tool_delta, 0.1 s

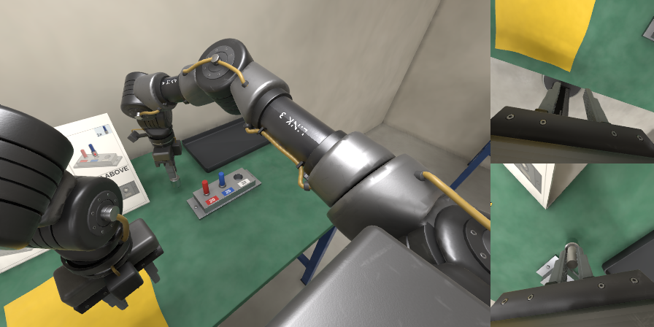R -235 496 509, 0 100 0, -13 0 99, 17. L -175 390 130, 0 100 0, 71 0 70, 44. Base. Camera 586, 0 67 74, 100 0 0

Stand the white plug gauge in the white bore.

R463506474500500501483 L521445510500501479500 B500500500
